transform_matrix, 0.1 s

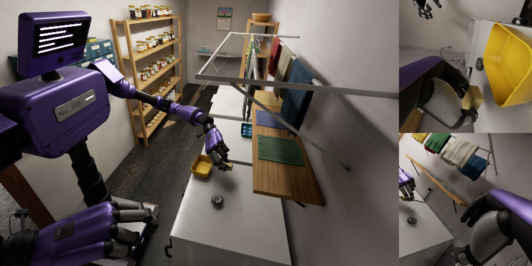R 681 -462 350, 47 33 -82, 67 48 57, 80, tips 27 29 218, 41 135 219, 11 136 219, -17 70 115, -37 69 105. L 916 190 97, 72 -26 -65, 11 96 -26, 49, tips 27 -43 218, 41 -119 220, 11 -119 219, -18 -75 98, -39 -73 89. Camera 922 -715 936, -17 81 -56, 98 22 3
right matrix: -0.580 0.668 0.467 0.681 0.815 0.475 0.333 -0.462 0.000 0.573 -0.820 0.350; gripper: 0.080; thumb: 0.027 0.029 0.218; index: 0.041 0.135 0.219; middle: 0.011 0.136 0.219; ring: -0.017 0.070 0.115; little: -0.037 0.069 0.105
left matrix: -0.690 0.107 0.716 0.916 -0.117 0.960 -0.256 0.190 -0.714 -0.260 -0.650 0.097; gripper: 0.049; thumb: 0.027 -0.043 0.218; index: 0.041 -0.119 0.220; middle: 0.011 -0.119 0.219; ring: -0.018 -0.075 0.098; little: -0.039 -0.073 0.089

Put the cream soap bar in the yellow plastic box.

right matrix: -0.578 0.668 0.469 0.680 0.816 0.475 0.331 -0.462 -0.002 0.574 -0.819 0.350; index: 0.041 0.136 0.219; ring: -0.017 0.071 0.115
left matrix: -0.761 0.128 0.637 0.860 -0.146 0.922 -0.359 0.182 -0.633 -0.366 -0.683 0.104; gripper: 0.035; thumb: 0.028 -0.062 0.214; index: 0.040 -0.109 0.218; middle: 0.010 -0.110 0.216; ring: -0.018 -0.076 0.097; little: -0.038 -0.072 0.089
